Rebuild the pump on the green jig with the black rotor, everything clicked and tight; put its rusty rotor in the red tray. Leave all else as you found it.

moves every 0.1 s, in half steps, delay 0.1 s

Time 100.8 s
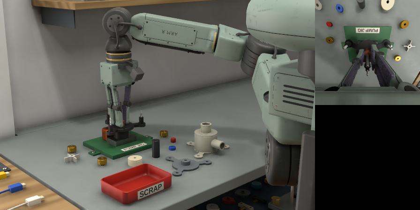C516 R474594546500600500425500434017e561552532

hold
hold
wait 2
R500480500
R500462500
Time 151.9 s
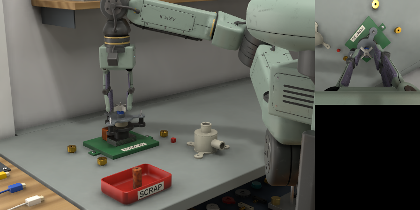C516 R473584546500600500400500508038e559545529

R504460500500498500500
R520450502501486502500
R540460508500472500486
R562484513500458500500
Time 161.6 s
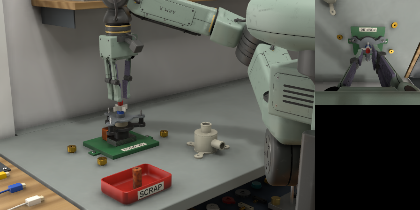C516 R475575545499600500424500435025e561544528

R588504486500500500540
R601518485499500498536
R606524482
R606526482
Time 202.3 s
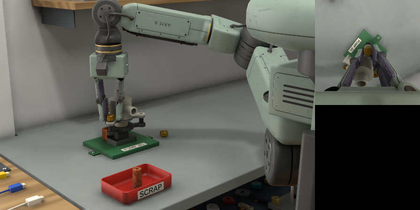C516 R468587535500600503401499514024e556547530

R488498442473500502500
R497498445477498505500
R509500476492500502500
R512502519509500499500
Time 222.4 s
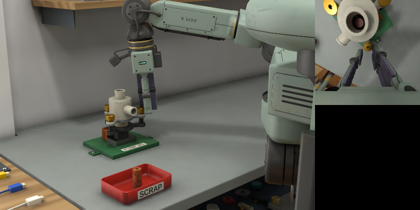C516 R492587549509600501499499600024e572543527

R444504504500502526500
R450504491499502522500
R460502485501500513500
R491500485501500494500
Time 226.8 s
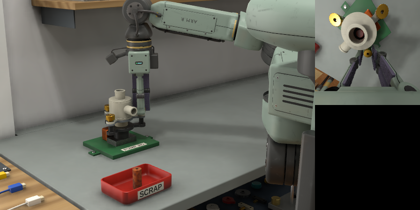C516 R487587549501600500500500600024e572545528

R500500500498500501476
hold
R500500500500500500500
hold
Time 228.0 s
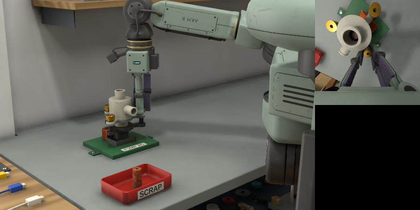C516 R487587549500600500519500598020e573544527

hold
hold
R500500500500502500510
R500500500500502500509
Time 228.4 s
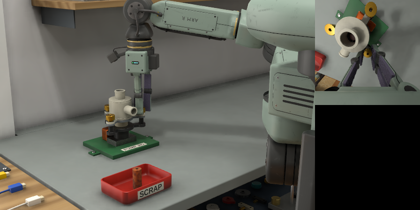C516 R487587549500600500524500597020e573543527

hold
hold
R500498500
R500480500
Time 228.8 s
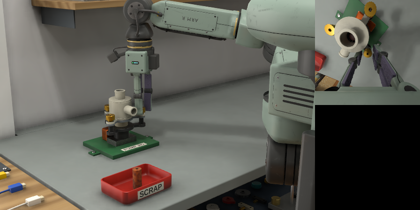C516 R487587549500600500524500597029e573543527

R502460499
R515434493
R532420487500500500540
R558422480500500500540
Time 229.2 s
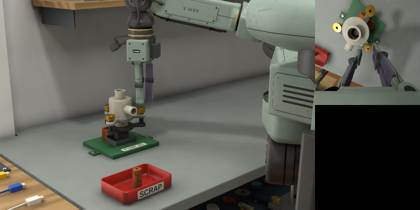C516 R489577548500600500524500597029e572540526

R578442473500500500540
R583458470499500498540
R576470472499500498540
R559480478499500498540
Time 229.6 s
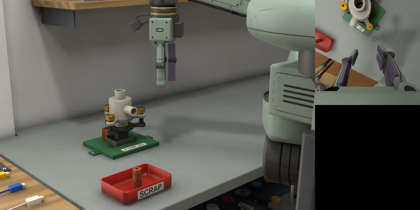C516 R505565542500600500524500597061e587534518

R543486485499500498540
R527490490499500498540
R517494494500500500540e512510500
R510498496500500500533e505512504
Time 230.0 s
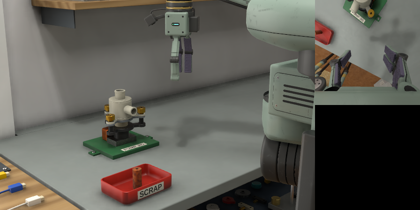C516 R512563540500600500524500597092e592534516

R504500500
hold
hold
hold
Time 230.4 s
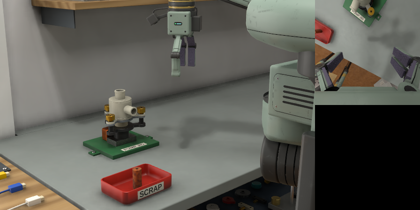C516 R513562540500600500524500597120e593536516

hold
hold
hold
hold
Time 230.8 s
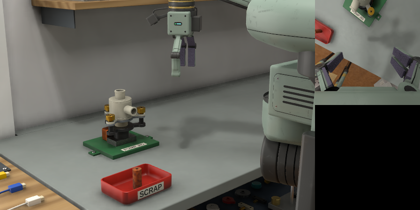C516 R513563540500600500524500597120e593536516

hold
hold
hold
hold
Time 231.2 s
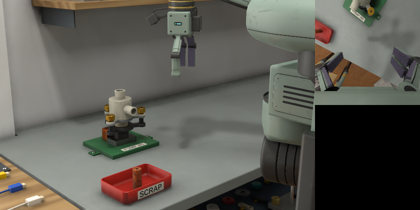C516 R513563540500600500524500597120e593536516

done
